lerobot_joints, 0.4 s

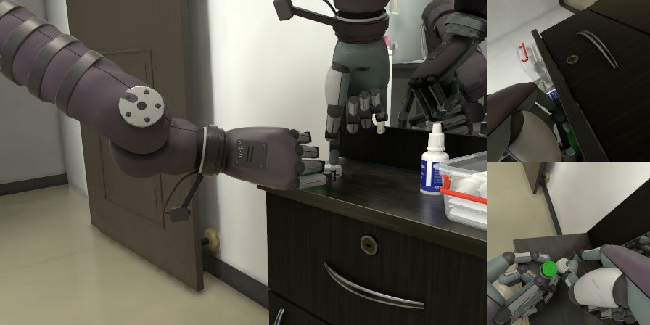R joints 55 48 70 72 -59 71 -13, 647 -472 670, -26 -10 -96, 89 36 -28, 0, tips 35 88 105, 30 118 140, 5 32 67, -9 30 61, -22 31 56. L joints -48 75 5 66 17 -27 -116, 668 -418 635, 96 -18 -21, 19 98 3, 13, tips 15 -22 139, 14 -61 141, 7 -38 66, -9 -36 59, -23 -36 52. Torso joints 182. Camera 92 -680 789, 81 54 -21, 55 -84 -4
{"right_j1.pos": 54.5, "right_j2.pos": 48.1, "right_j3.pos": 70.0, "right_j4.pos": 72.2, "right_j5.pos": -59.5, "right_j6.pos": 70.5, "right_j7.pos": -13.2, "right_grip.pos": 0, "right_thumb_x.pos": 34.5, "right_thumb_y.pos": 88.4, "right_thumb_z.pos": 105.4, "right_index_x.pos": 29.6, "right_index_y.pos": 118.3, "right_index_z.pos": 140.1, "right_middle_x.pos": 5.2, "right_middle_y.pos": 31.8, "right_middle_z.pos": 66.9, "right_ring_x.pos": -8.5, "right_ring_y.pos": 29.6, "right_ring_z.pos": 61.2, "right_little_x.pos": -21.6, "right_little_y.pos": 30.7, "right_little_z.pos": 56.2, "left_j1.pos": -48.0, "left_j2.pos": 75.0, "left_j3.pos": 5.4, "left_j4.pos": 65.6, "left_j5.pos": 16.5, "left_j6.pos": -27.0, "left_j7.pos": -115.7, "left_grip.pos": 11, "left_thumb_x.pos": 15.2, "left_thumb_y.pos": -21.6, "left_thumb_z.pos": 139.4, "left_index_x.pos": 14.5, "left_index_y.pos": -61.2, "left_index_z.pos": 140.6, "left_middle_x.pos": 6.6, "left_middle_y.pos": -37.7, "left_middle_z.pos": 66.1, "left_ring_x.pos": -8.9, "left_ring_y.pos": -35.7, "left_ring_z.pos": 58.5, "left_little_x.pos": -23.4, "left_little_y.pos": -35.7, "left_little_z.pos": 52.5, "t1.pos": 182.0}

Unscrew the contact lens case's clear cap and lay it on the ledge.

{"right_j1.pos": 55.9, "right_j2.pos": 48.2, "right_j3.pos": 69.4, "right_j4.pos": 74.1, "right_j5.pos": -59.5, "right_j6.pos": 69.0, "right_j7.pos": -13.1, "right_grip.pos": 0, "right_thumb_x.pos": 35.1, "right_thumb_y.pos": 89.1, "right_thumb_z.pos": 105.5, "right_index_x.pos": 29.3, "right_index_y.pos": 116.8, "right_index_z.pos": 140.5, "right_middle_x.pos": 5.2, "right_middle_y.pos": 31.8, "right_middle_z.pos": 66.7, "right_ring_x.pos": -8.4, "right_ring_y.pos": 28.8, "right_ring_z.pos": 61.5, "right_little_x.pos": -21.6, "right_little_y.pos": 30.8, "right_little_z.pos": 56.1, "left_j1.pos": -48.0, "left_j2.pos": 75.2, "left_j3.pos": 5.4, "left_j4.pos": 65.4, "left_j5.pos": 16.6, "left_j6.pos": -26.9, "left_j7.pos": -115.7, "left_grip.pos": 14, "left_thumb_x.pos": 15.1, "left_thumb_y.pos": -18.4, "left_thumb_z.pos": 139.4, "left_index_x.pos": 14.5, "left_index_y.pos": -64.7, "left_index_z.pos": 140.6, "left_middle_x.pos": 6.7, "left_middle_y.pos": -37.7, "left_middle_z.pos": 66.2, "left_ring_x.pos": -9.0, "left_ring_y.pos": -35.6, "left_ring_z.pos": 58.6, "left_little_x.pos": -23.4, "left_little_y.pos": -35.7, "left_little_z.pos": 52.6, "t1.pos": 181.6}
